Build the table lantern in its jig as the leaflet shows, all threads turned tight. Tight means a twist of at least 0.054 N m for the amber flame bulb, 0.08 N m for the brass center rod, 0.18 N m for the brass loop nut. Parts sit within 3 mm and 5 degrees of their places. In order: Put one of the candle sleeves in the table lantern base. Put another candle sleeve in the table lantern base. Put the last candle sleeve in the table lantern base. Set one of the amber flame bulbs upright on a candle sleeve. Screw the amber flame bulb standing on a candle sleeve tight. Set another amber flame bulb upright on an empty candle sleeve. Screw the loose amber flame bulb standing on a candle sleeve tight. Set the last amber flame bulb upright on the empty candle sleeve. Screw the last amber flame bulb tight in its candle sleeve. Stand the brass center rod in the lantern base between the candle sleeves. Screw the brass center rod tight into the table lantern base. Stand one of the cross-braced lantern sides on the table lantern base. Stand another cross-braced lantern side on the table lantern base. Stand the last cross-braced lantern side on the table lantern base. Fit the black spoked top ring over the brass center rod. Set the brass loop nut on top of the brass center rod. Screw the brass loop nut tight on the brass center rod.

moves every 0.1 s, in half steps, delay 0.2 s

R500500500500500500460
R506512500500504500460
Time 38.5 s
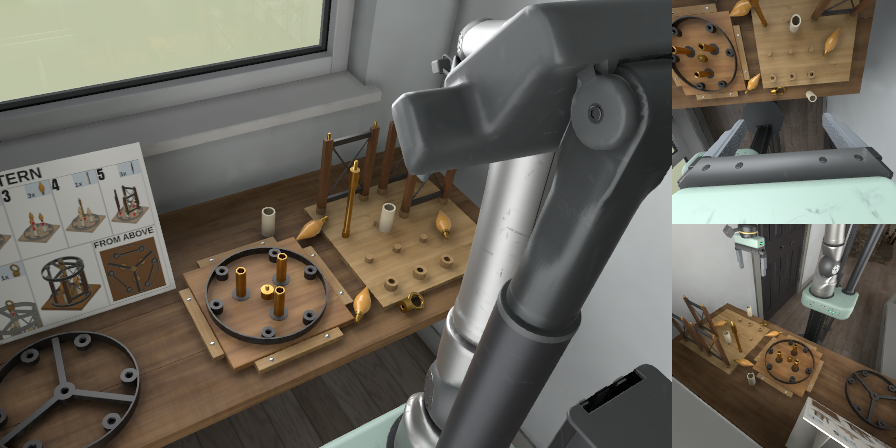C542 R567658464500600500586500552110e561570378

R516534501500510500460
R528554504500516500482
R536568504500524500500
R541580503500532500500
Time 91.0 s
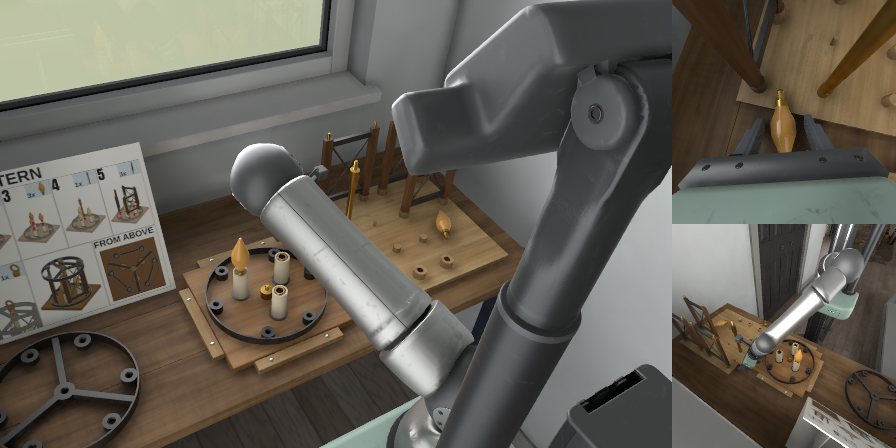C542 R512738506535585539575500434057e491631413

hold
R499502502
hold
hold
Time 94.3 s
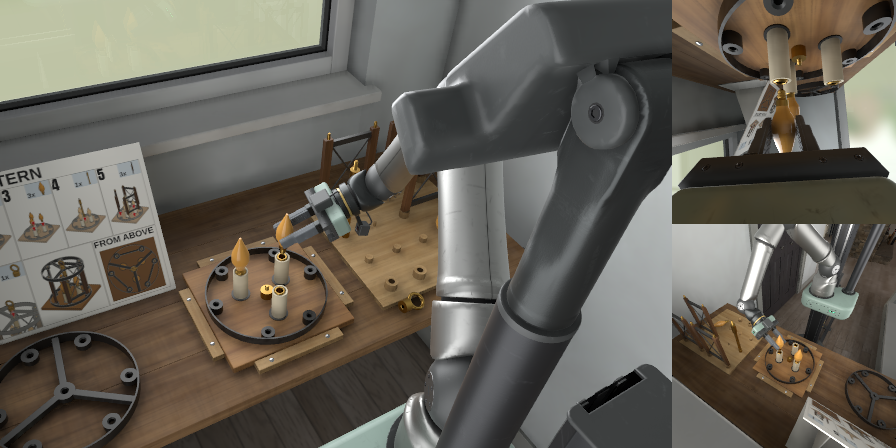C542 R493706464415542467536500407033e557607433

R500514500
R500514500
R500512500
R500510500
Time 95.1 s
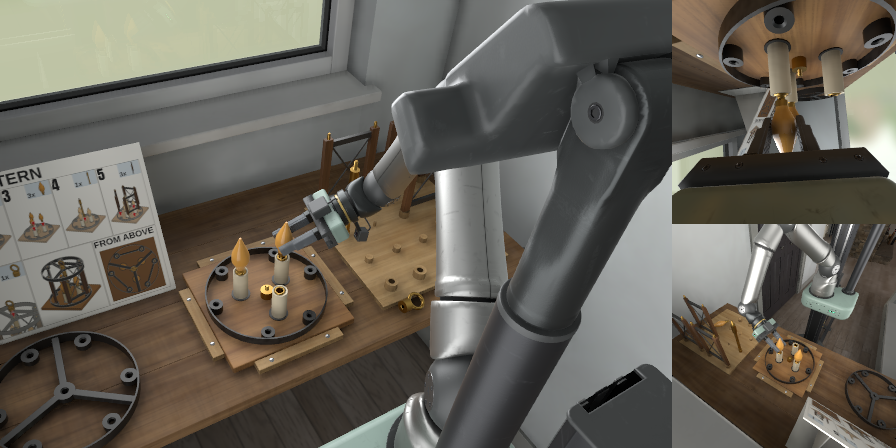C542 R493710464416543468536500407033e557610435

hold
R500500500500500500512
hold
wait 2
R500500500501500498500
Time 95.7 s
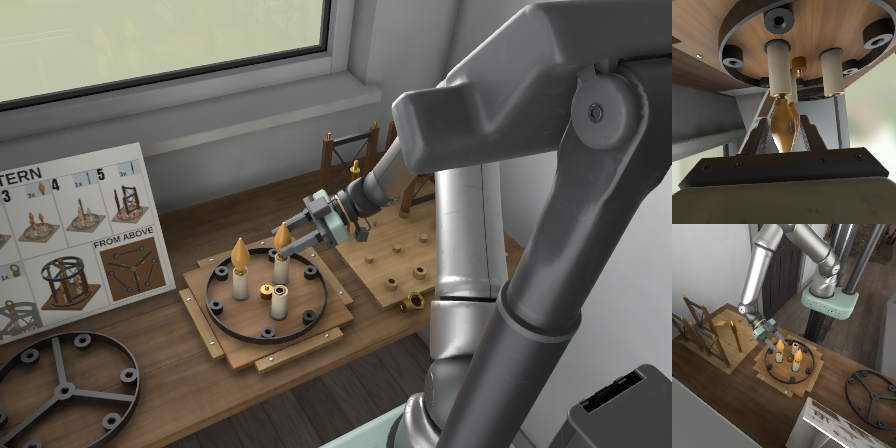C542 R493710464416543468536500407045e557610435

R500502500506500487500
R502502501510498474500
R502502499514488467500
R502502499517476463500
R502502499518462468500
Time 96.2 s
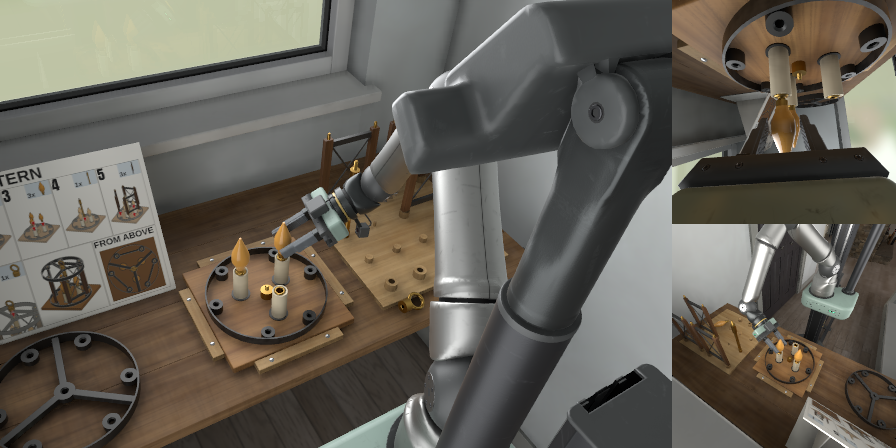C542 R493711464423556469538500407045e552604430

R502502499519452472500
R504504499520448473500
R502502499522446473500
R504502501526446476500
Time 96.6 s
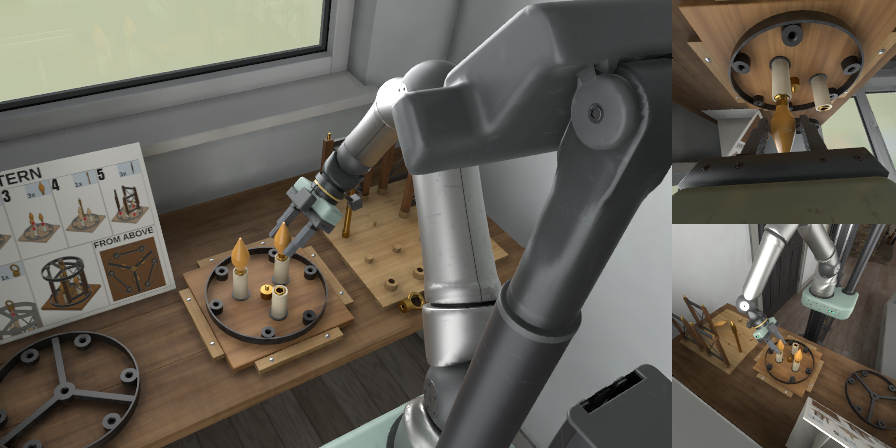C542 R494711464449576459564501423045e540602426

R504502501529446479500
R504502501532442482500
R503500503533440487500
R503500503534438491500
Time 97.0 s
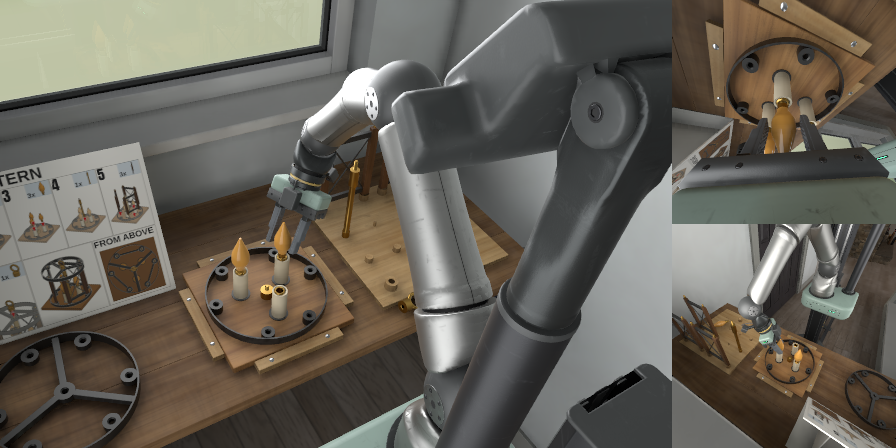C542 R495712464481591462590500455045e530600421

R503500503535436494500
R501500502536432498500
R501500502532428503500
R499500502524420505500
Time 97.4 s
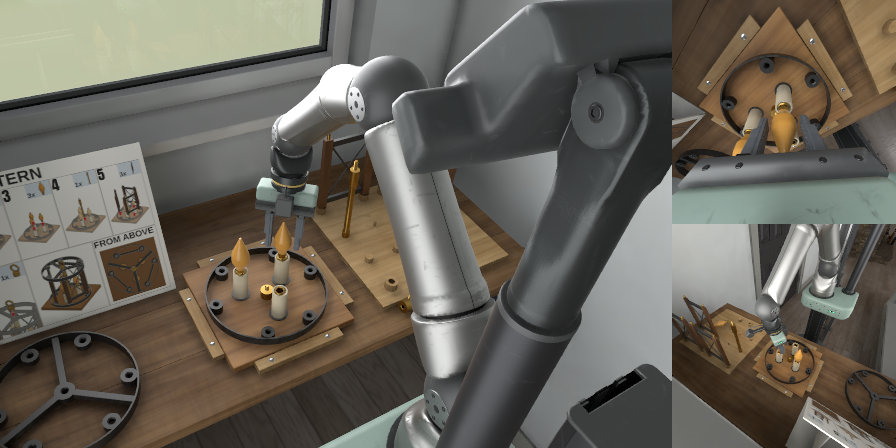C542 R496712464500599483600500503045e527594412

R498500501515414504500
R499500502507410504500
R502500501501406502500
R500500500500404500500
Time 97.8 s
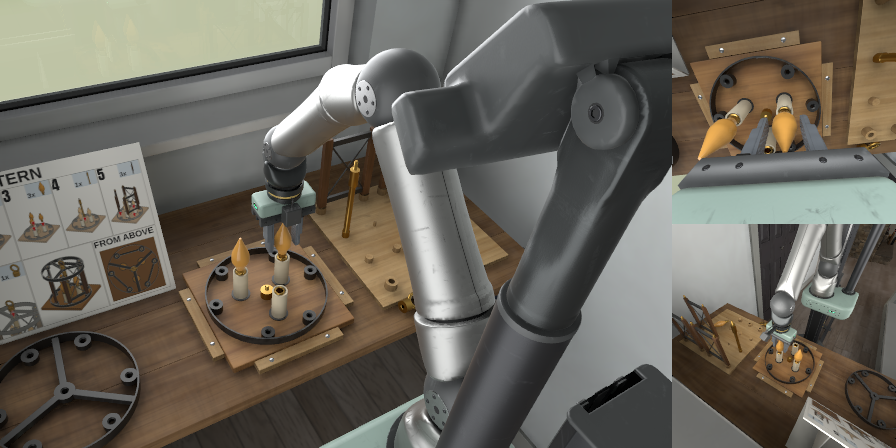C542 R495712465501600500579500561045e531590410

R500500500500404500500
R500500500500406500500
R500500500500406500500
R500502500500404500500
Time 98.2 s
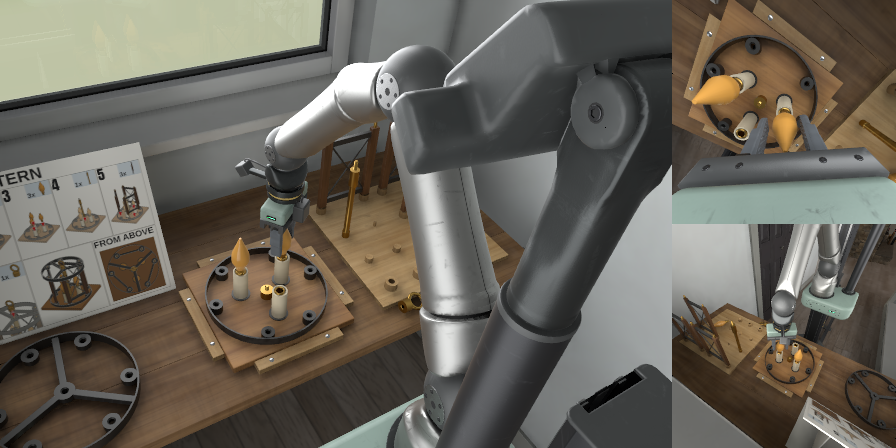C542 R496712465500600500519500598045e538591414

R502500501500404500500
R500500500500406500500
R498500499500406500500
R500500500500404500500
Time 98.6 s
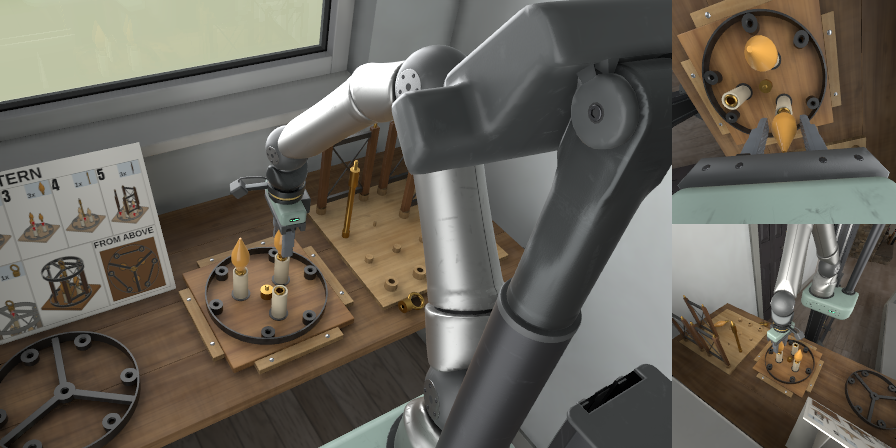C542 R496712465500600500449500586045e544592418

R502500501500404500500
R500500500500406500500
R500502500500406500500
R500500500500406500500
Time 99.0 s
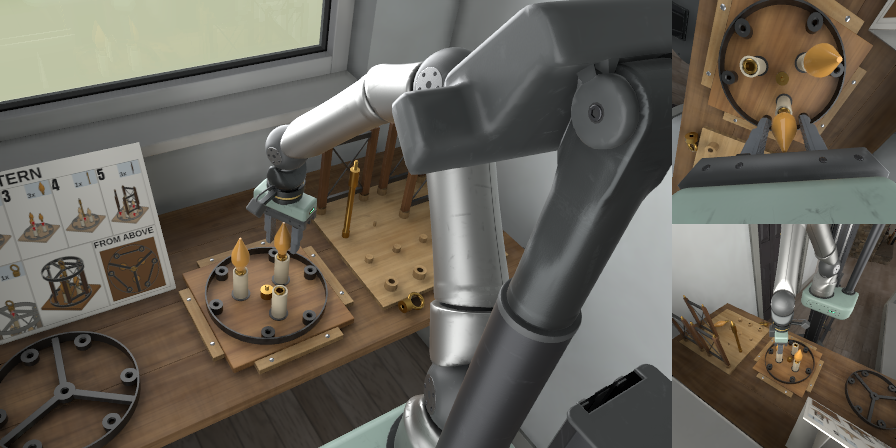C542 R496712465500600500405500530045e550595422

R500500500500408500500
R500500500500418500500
R500500500500434500500
R500500500500462500500
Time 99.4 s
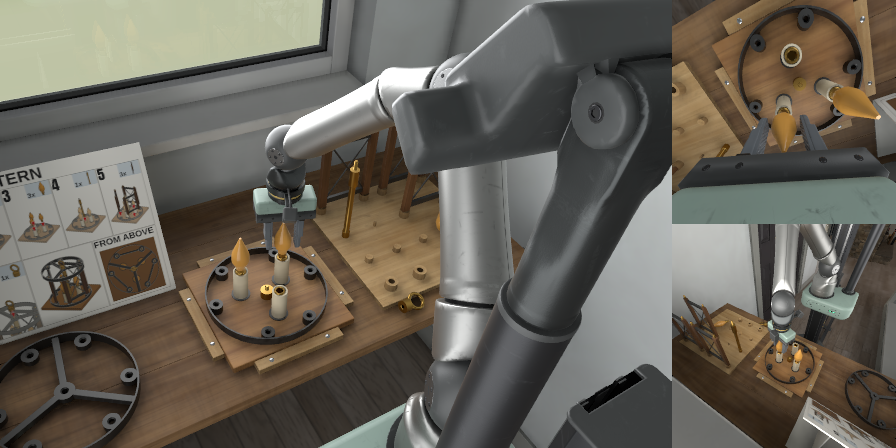C542 R495712465500600500408500461045e556598426

R500500500500488500480
hold
hold
hold
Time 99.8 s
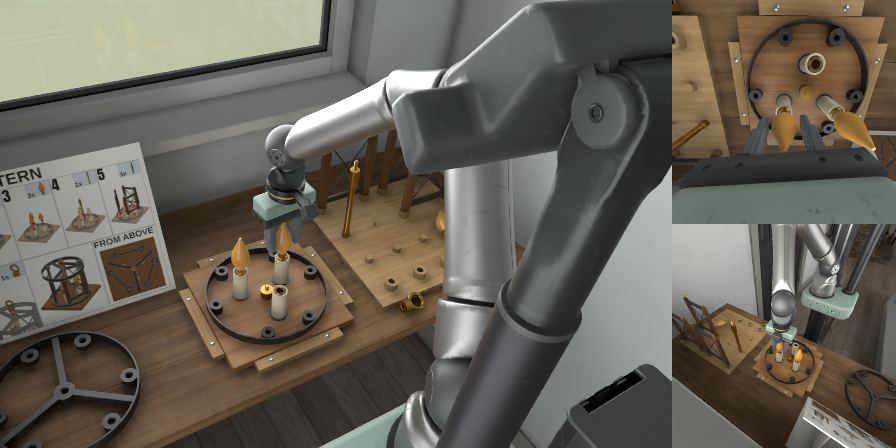C542 R496712465500600500420500440033e557599427

hold
hold
R500502500500528500500
R500502500500558500500
R500502500500580500500
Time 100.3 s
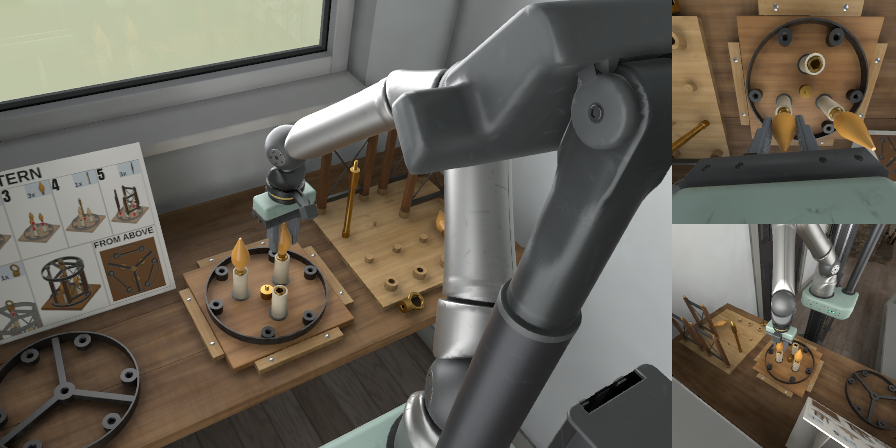C542 R496712465500600500415500448033e557599426

R500502500500596500500
R500502500500604500500
R500502500500606500500
R500502500500606500500
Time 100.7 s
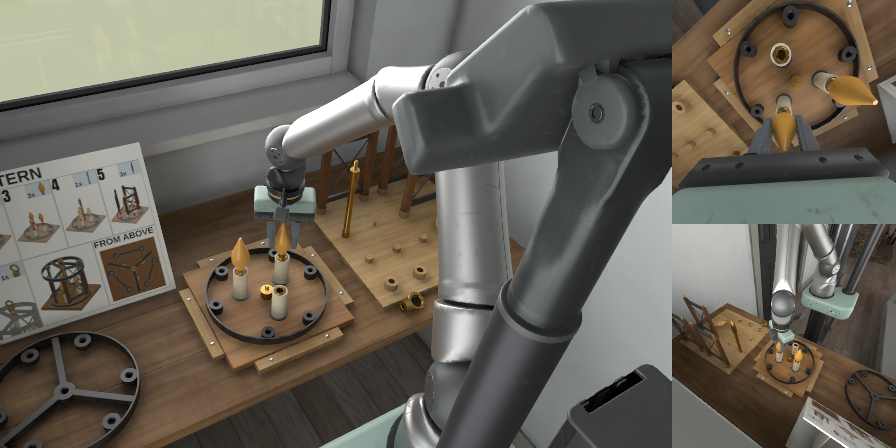C542 R496712465500600500401500513033e551595422

R500502500500606500500
R500502500500606500500
R500502500500606500500
R500502500500604500500
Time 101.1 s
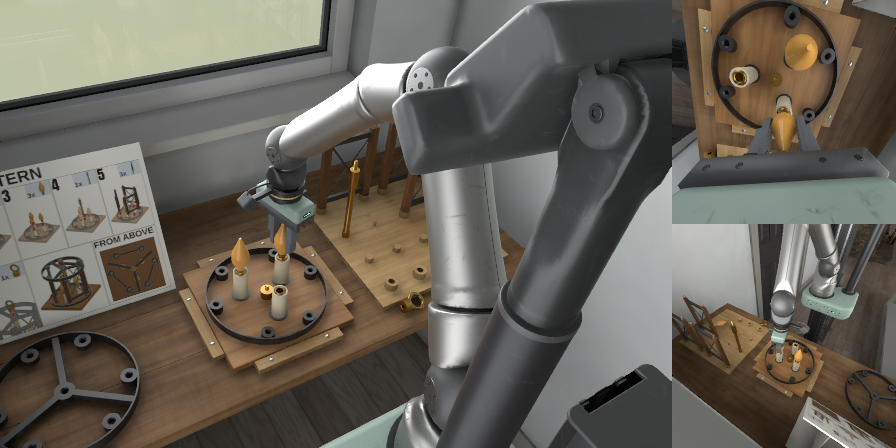C542 R496712465500600500441500581033e544593418

R500502500500604500500
R500502500501604498500
R500502500501606498500
R500502500500606500500
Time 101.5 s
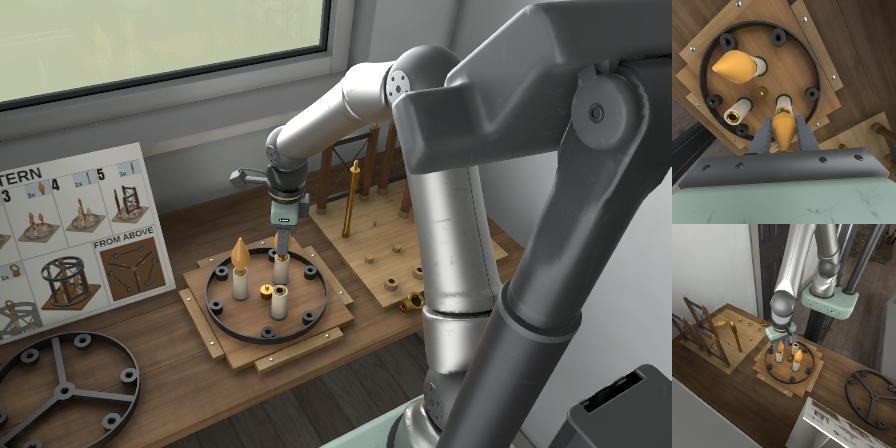C542 R496712465500600500517500599033e537591414

R500502500500604500500
R500500500500604500500
R500500500500606500500
R500500500500606500500
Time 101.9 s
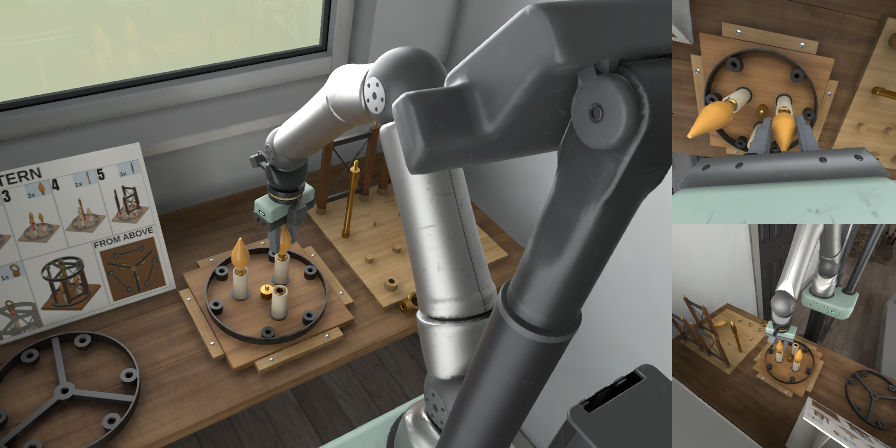C542 R496712465500600500582500557033e530590410

R500500500500604500500
R500500500500604500500
R500500500500606500500
R500500500500606500500
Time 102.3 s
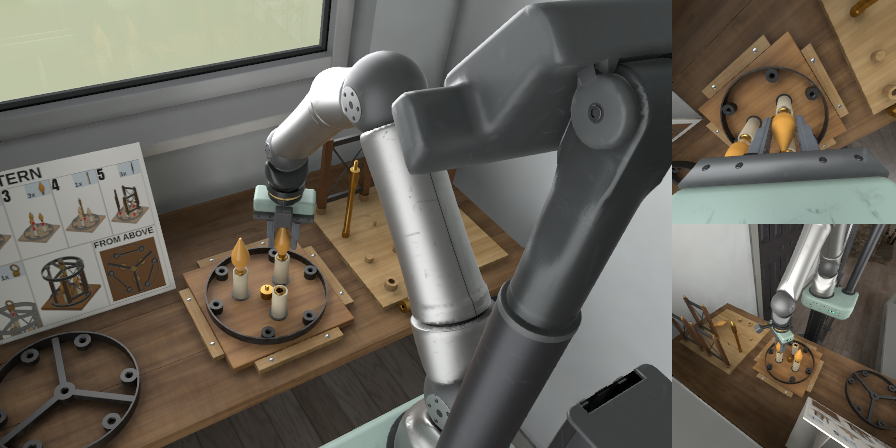C542 R496712465500600500598500480033e523591406

R500500500500604500500
R500500500500604500500
R500500500500606500500
R500500500500606500500
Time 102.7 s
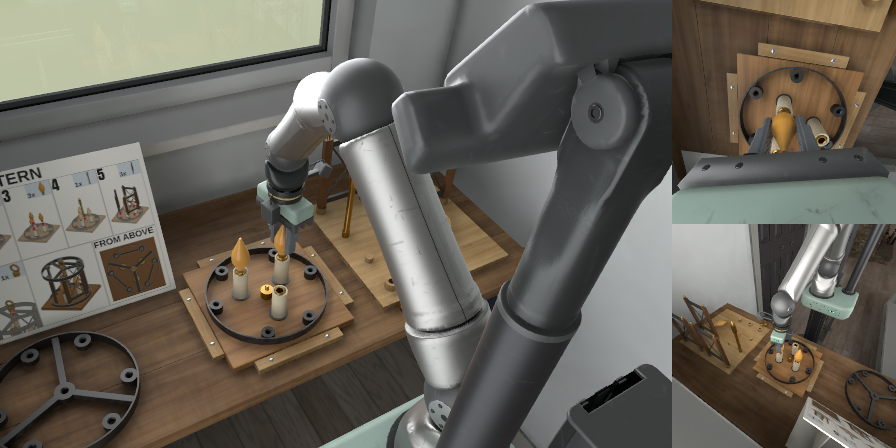C542 R496712465500600500554500416033e516592402

R500500500500604500500
R500500500500604500500
R500500500500606500500
R500500500500606500500
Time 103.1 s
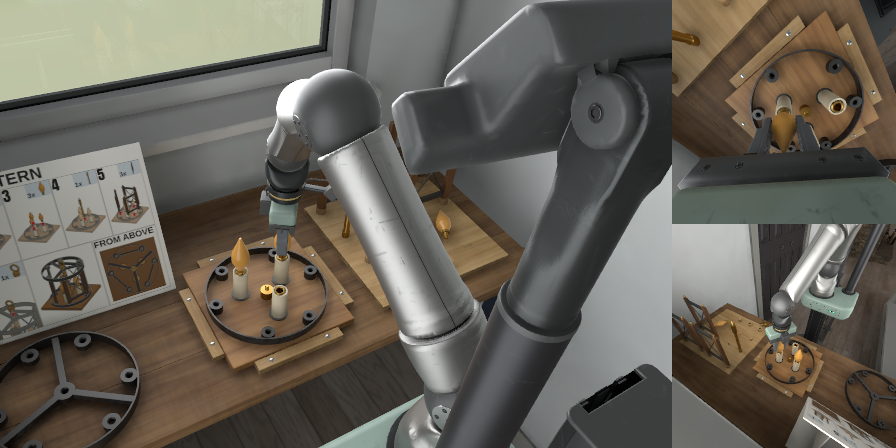C542 R496712465500600500477500403033e509594398

R500500500500602500500
R500500500500588500500
R500500500500568500500
R500500500500538500500
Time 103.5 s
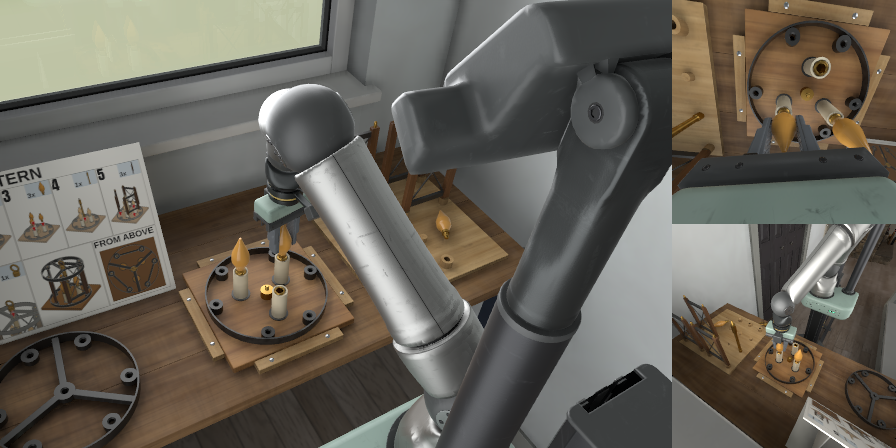C542 R496712465500600500417500444033e502597394

R500500500500512500511
R500500500500502500500
hold
hold
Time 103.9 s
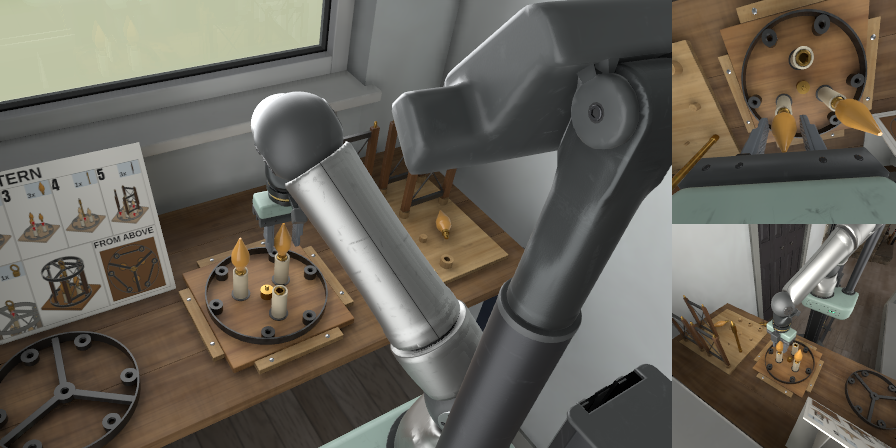C542 R496712465500600500408500460044e501598393

R500500500500496500500
R500500500500472500500
R500500500500444500500
R500500500500420500500
R500500500500404500500
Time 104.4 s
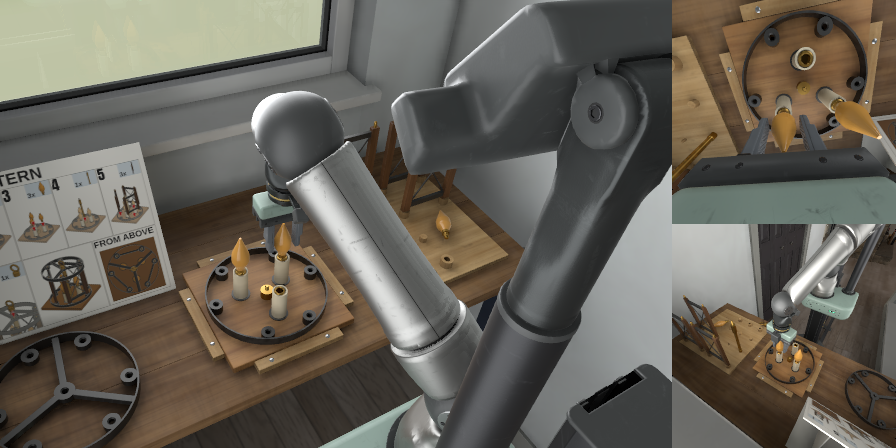C542 R496712465500600500416500446044e503597394

R500500500500396500500
R501500498500394500500
R500500500500394500500
R500500500500394500500
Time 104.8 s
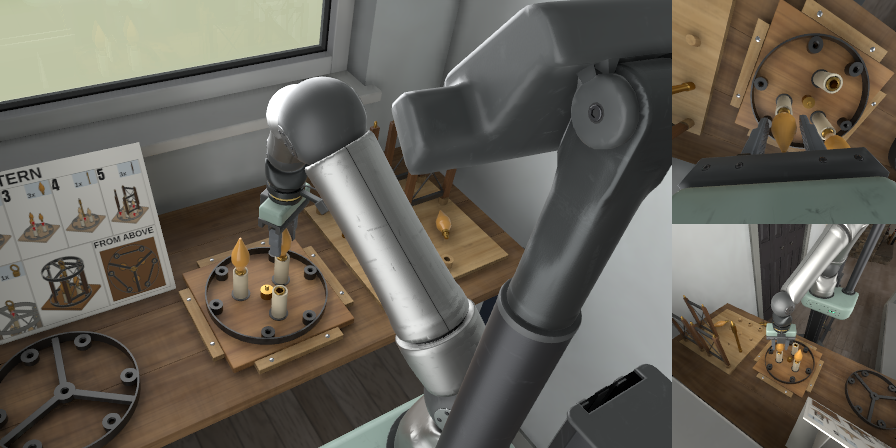C542 R496713465500600500473500404044e510594398

R500500500500396500500
R500500500500396500500
R500500500501394498500
R500500500500394500500
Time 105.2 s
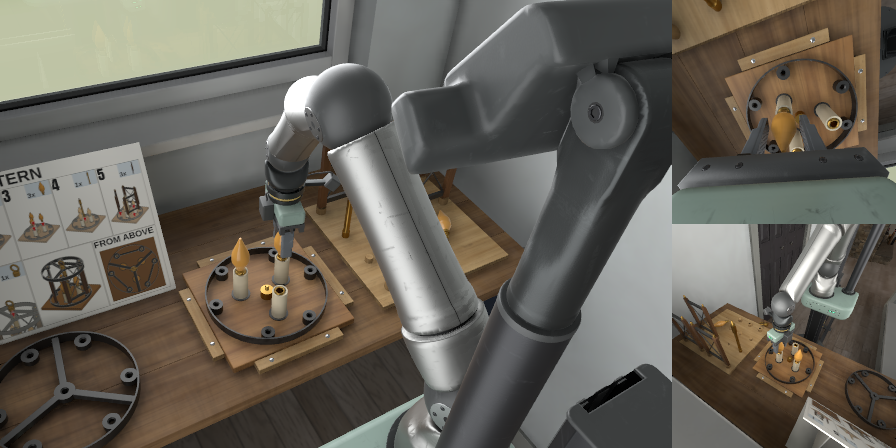C542 R496713465500600500550500413044e517592402

R500500500500394500500
R502500501500396500500
R500500500500396500500
R500500500500394500500
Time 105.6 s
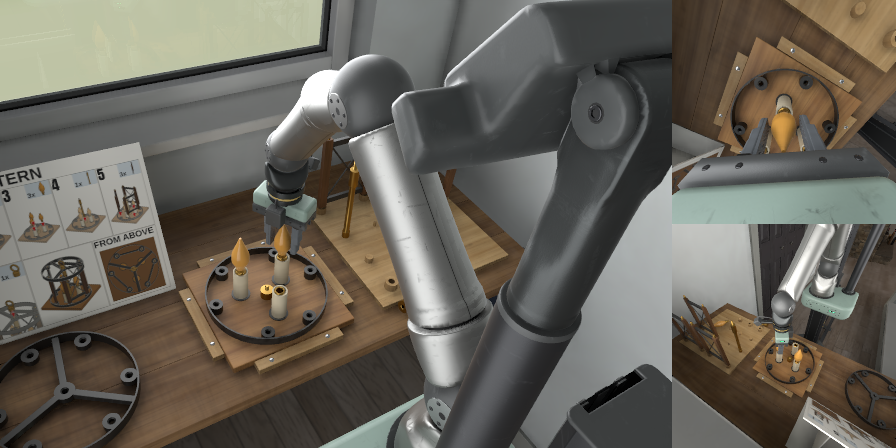C542 R496713465500600500597500476044e524591406

R500500500500394500500
R500500500501394498500
R500500500501396498500
R500500500500396500500
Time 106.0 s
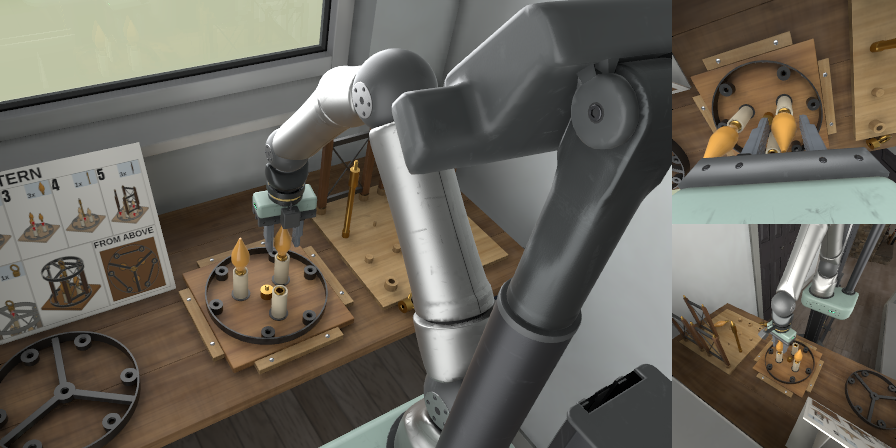C542 R496713465500600500585500553044e530590410

R500500500498396499500
R500500500498394499500
R500502500500394500500
R500500500500394500500
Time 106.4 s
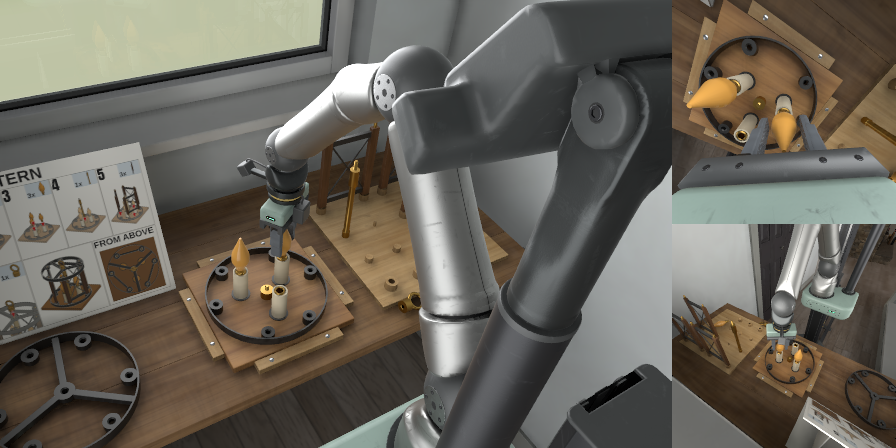C542 R495712465500600500521500598044e537591414

R500500500500394500500
R500500500500396500500
R501500498500396500500
R500500500500394500500
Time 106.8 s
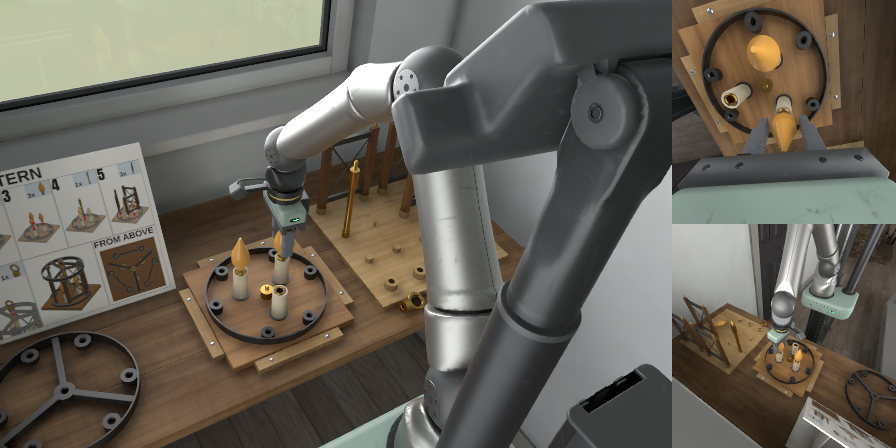C542 R496713465500600500444500583044e544593418

R500500500500394500500
R500502500500396500500
R500500500500396500500
R500500500500398500500
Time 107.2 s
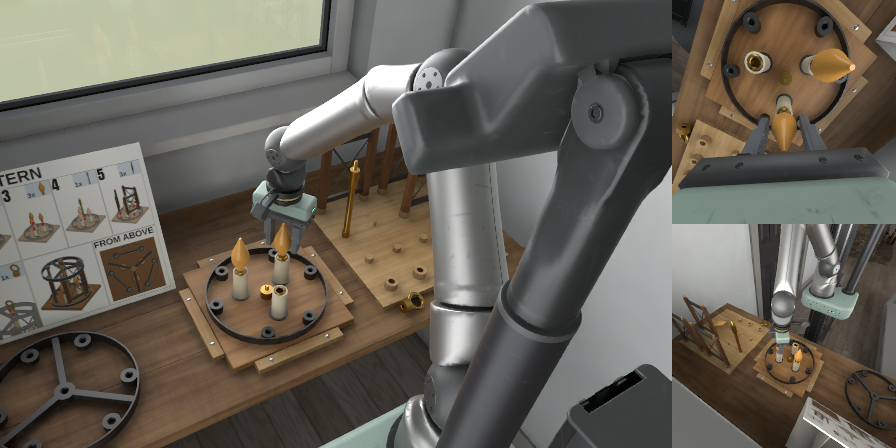C542 R495713465500600500401500517044e551596423

R500500500500410500500
R500500500500430500500
R500500500499462502500
hold
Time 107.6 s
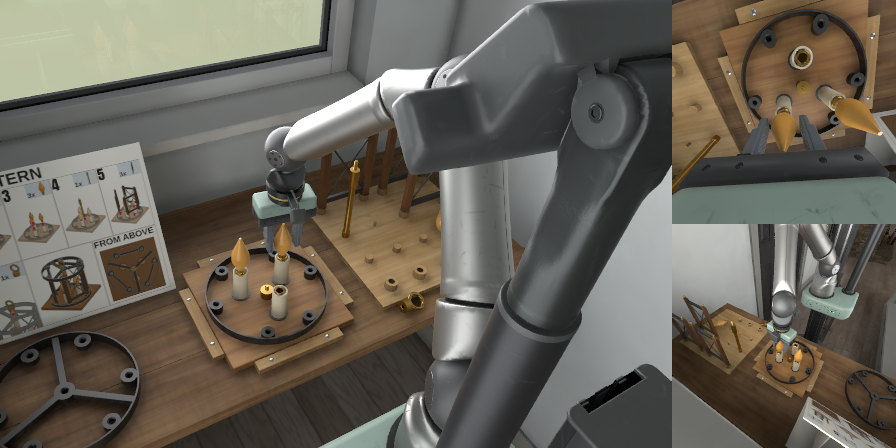C542 R496712465500600500414500448044e556599426

hold
R500502500500500500481
hold
R500500500
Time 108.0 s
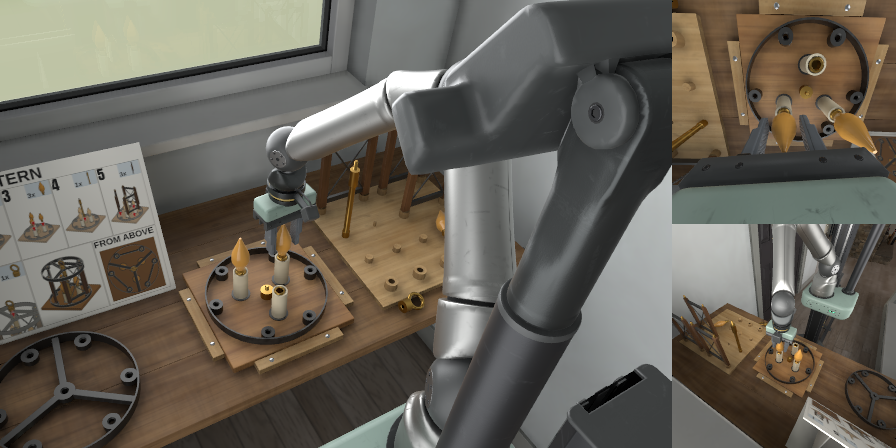C542 R496712465499600500420500440044e557599427

hold
hold
hold
R500500500500528500500
R500500500500558500500
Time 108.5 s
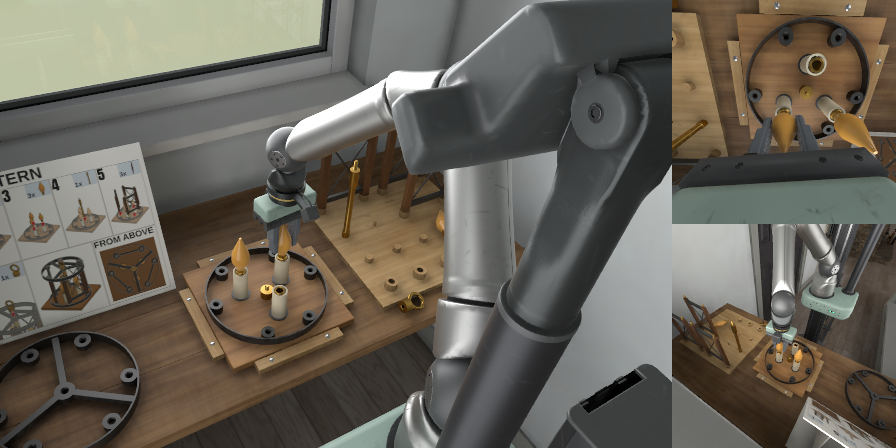C542 R496713465499600500420500439033e557599427

R500500500498582499500
R500500500498598499500
R500500500500604500500
R500500500500604500500
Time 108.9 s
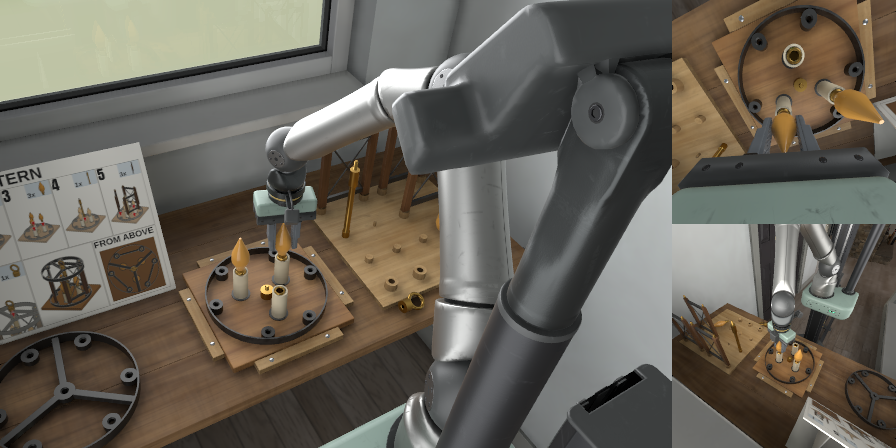C542 R496713465500600500400500493033e552596424

R500500500500606500500
R500500500500606500500
R500500500500604500500
R500500500500604500500
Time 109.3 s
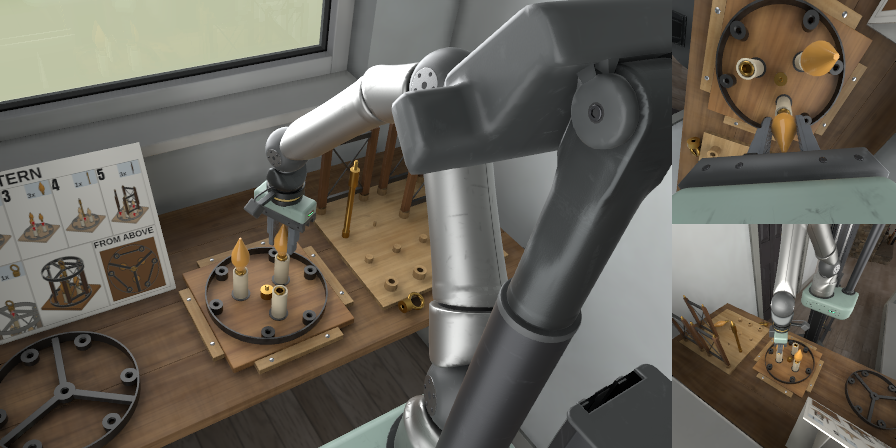C542 R495713465500600500426500567033e545593419

R500500500500606500500
R500500500500606500500
R500500500500604500500
R500500500500604500500
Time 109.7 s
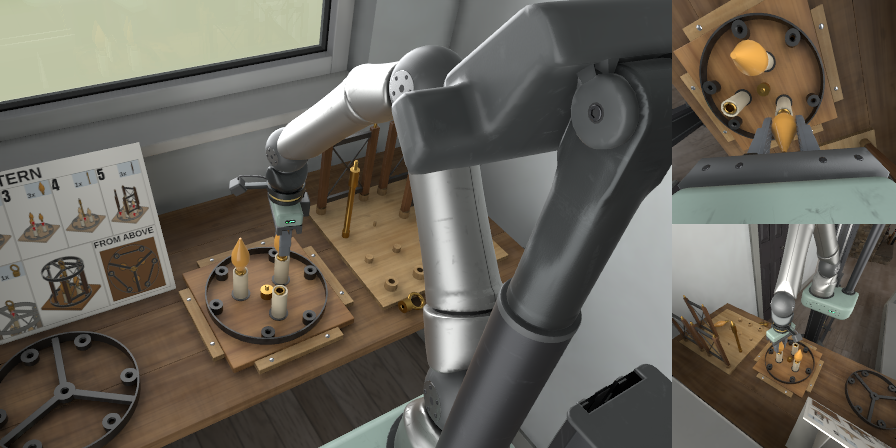C542 R495713465500600500497500600033e538591415

R501500498500606500500
R501500498500606500500
R501500498498606499500
R501500498498604499500
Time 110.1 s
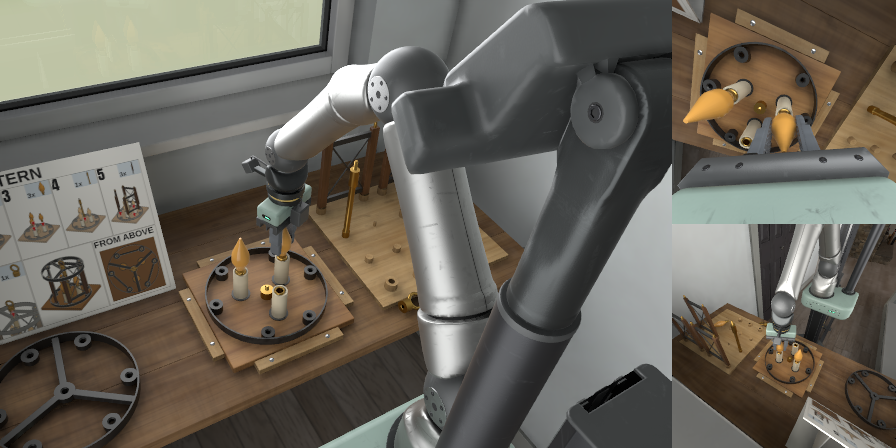C542 R495713465500600501570500572033e531591411

R501500498500604500500
R501500498500604500500
R501500498498606499500
R501500498498606501500
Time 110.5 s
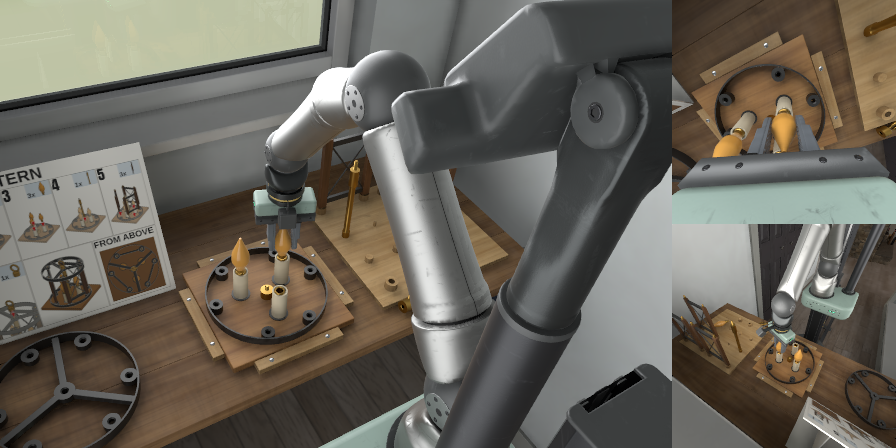C542 R496713465500600501600500501033e524591407

R501500498500606500500
R499500498500604500500
R499500498500604500500e477504485
R499500498500606500500
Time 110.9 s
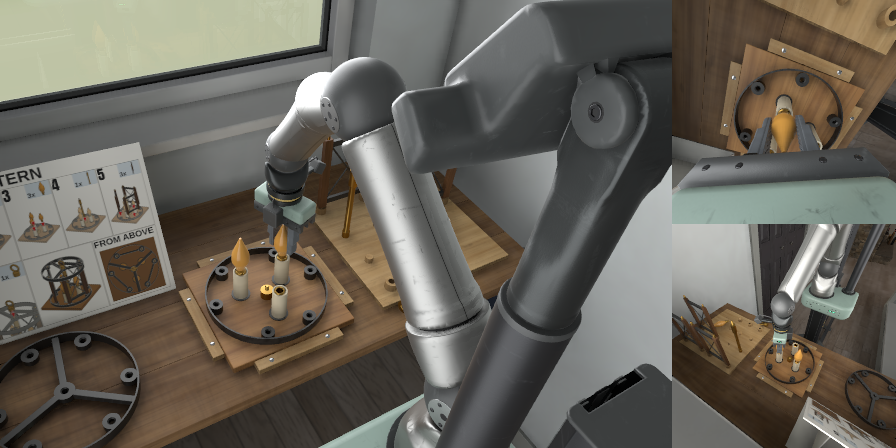C542 R496713465500600500570500428033e517592403

R498500499500606500500
R498498499500606500500
R498498499500604500500
R498498499500604500500
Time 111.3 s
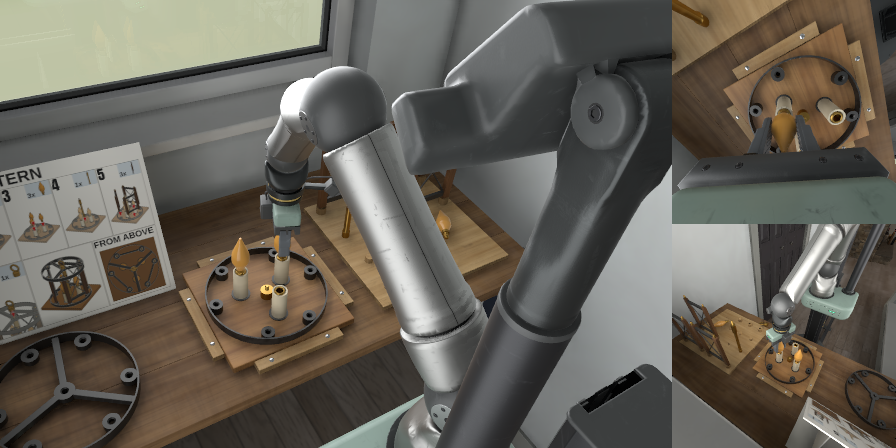C542 R496713465500600500497500400033e511594400

R498498499502604501500
R498498499502602501500
R498498499500590500500
R500500500500572500500
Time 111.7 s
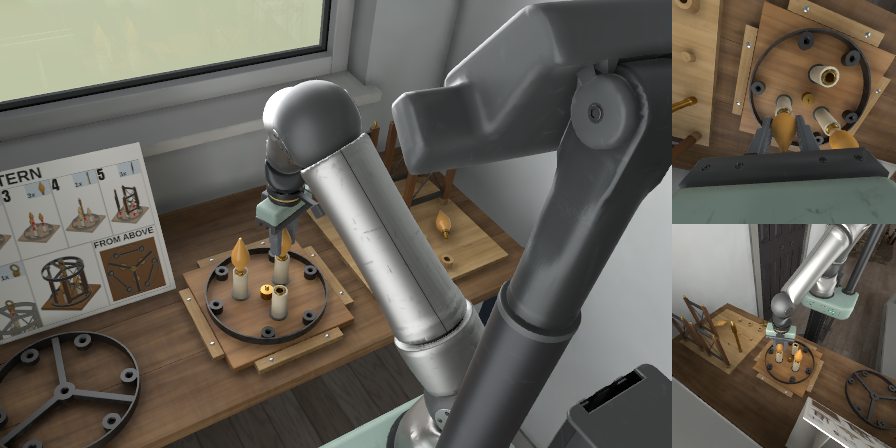C542 R496713465500600500427500431034e504597395

R501500498500540500500
R501500498500514500500
hold
hold
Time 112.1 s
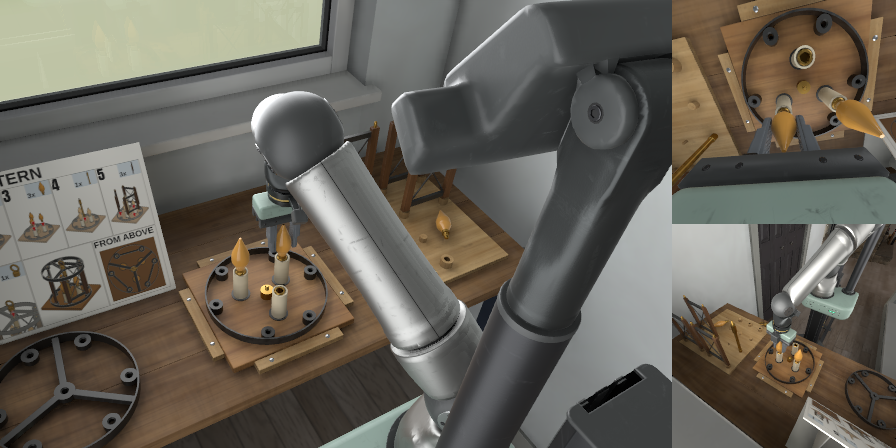C542 R496713465500600501409500459033e501598394

R501500498498502499514
hold
hold
hold
R500488500
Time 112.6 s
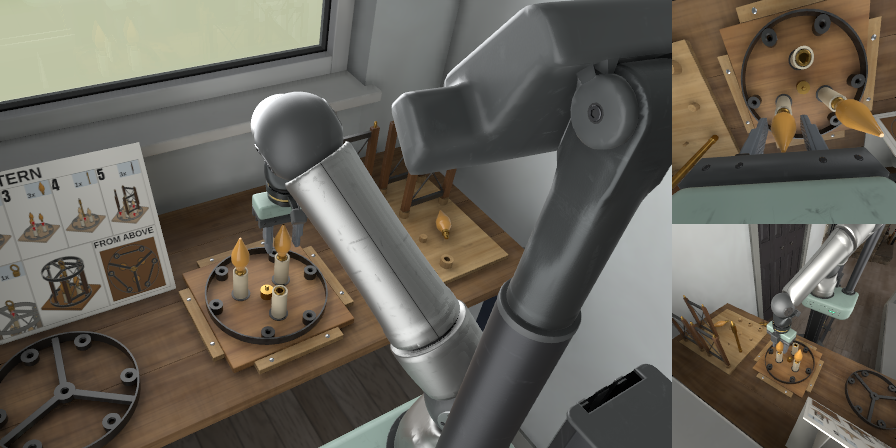C542 R495713465500600500409500459047e501599394

R500464500
R504442501500494500510
R512430503499486502500
R530438511499474502500
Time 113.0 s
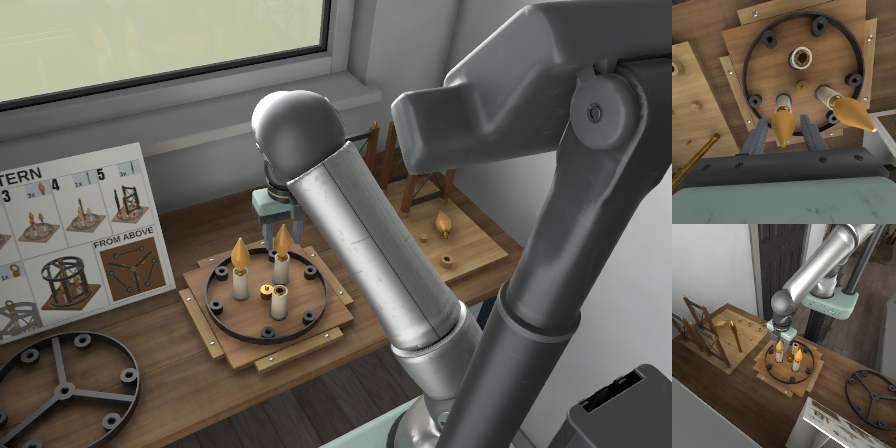C542 R496708465500600500409500459047e503595391

R555458520499462502500
R575482528497450503500
R588498534496440505500
R596508536498432506500
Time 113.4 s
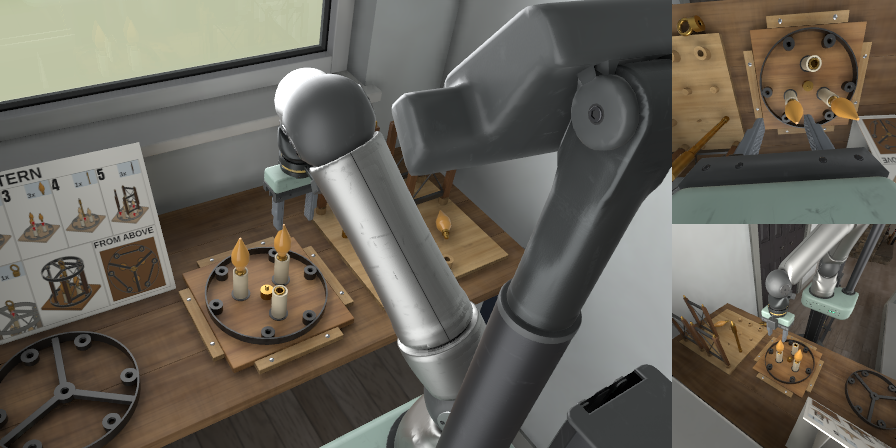C542 R504696468498600499421498439057e513589393

R596514536500424506500
R596518536500420508500
R593520537500418508500
R593520537502414509500
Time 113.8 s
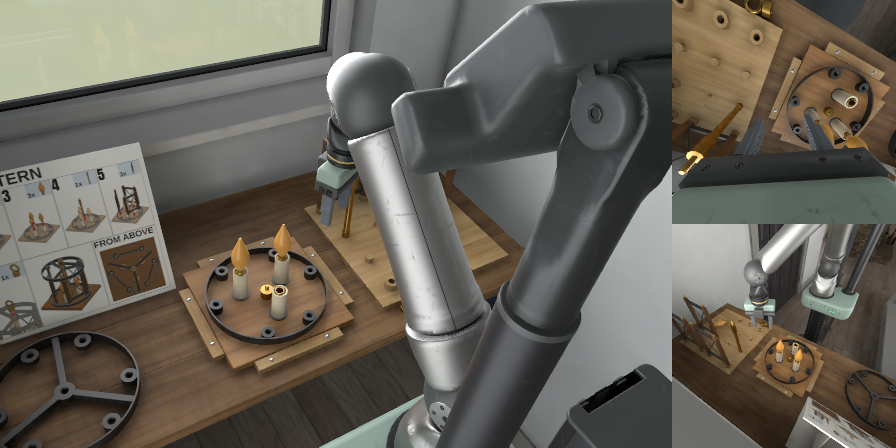C542 R525698476495600496463495407057e526589405

R593522537503412511500
R592524541503414511500
R589526545505414512500
R586526548507414512500
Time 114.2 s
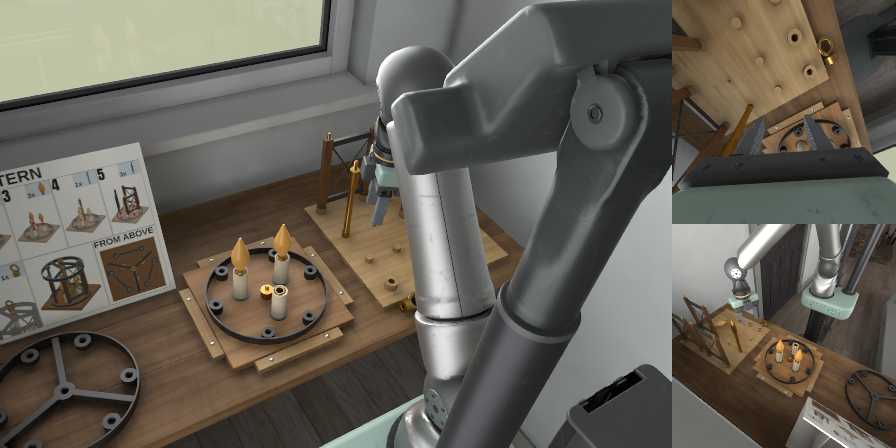C542 R545703485491599492527495404057e541593418

R585526552507416512500
R581526557507422512500
R580526561507426512500
R578528560507430512500
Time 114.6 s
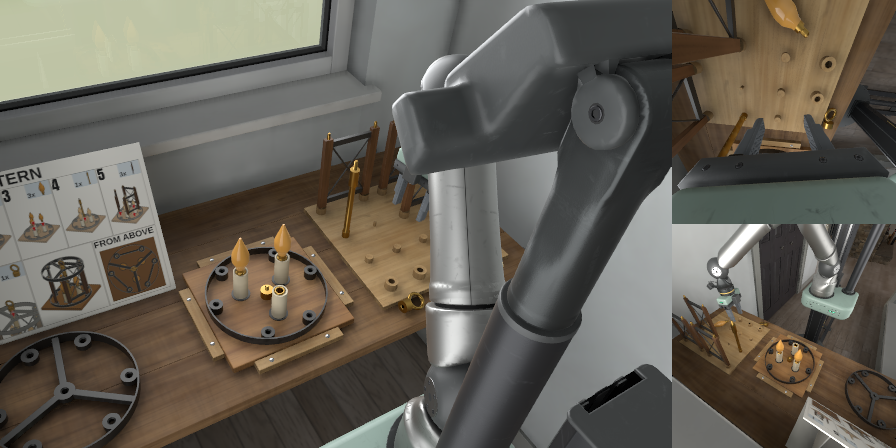C542 R564709496487599489579504439057e557603430

R574530559507438512500
R565532554505448510500
R553536547507460506500
R536540533505476504500
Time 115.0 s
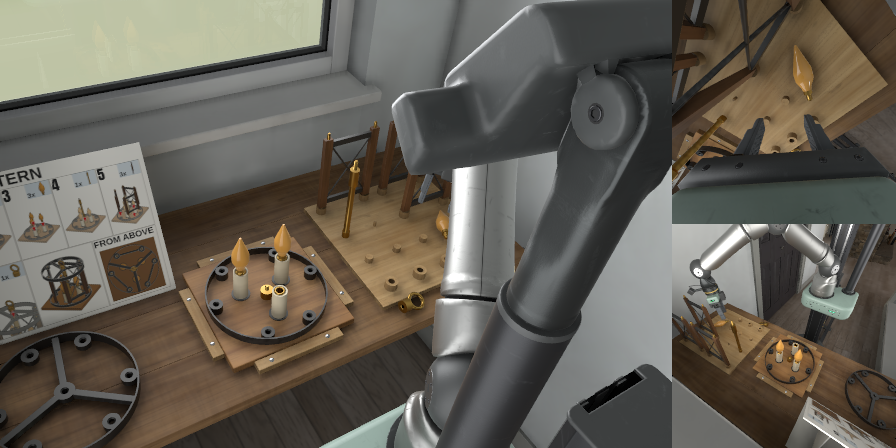C542 R581715509483598486598514485057e572619440

R520540518501490502500
R508532509
hold
hold
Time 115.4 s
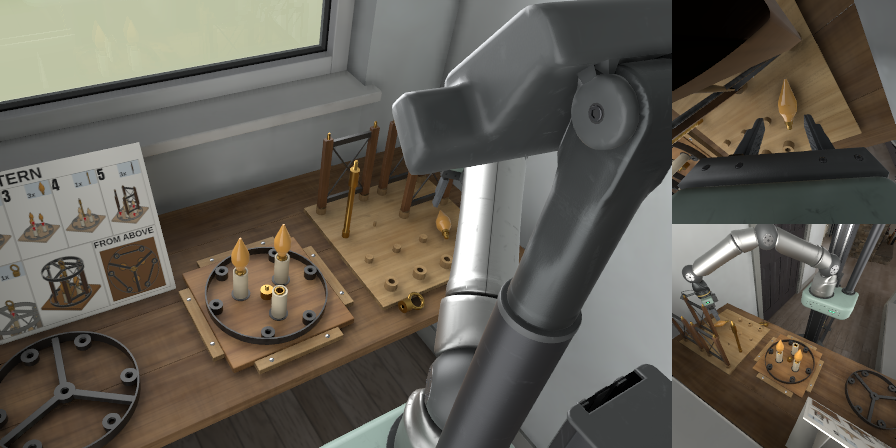C542 R588723515483597485598518501057e576630444

hold
R499518498
R497536497
R497542497
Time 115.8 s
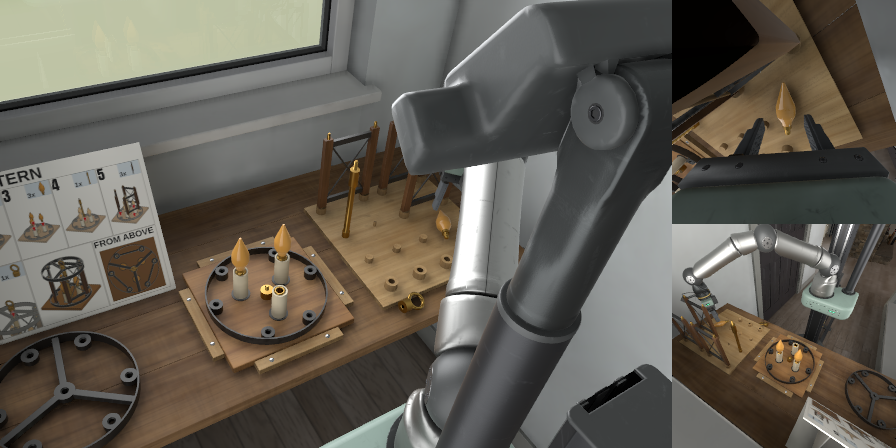C542 R588725515483598486598517500057e576631444

R496536499
R499528498
R498518499
R500508500
